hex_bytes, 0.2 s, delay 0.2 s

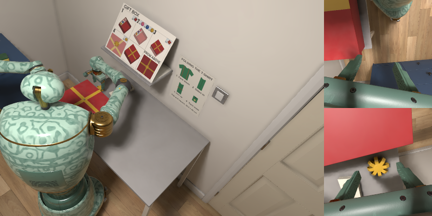R -247 1256 1186, 1 100 2, -73 -1 69, 80. L -520 1148 949, 0 100 0, -87 0 -49, 70. Base. Camera 2097, 13 77 63, 99 -16 0

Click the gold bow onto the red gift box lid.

7E28008797F38258034BF8008008008008008005D0800800800
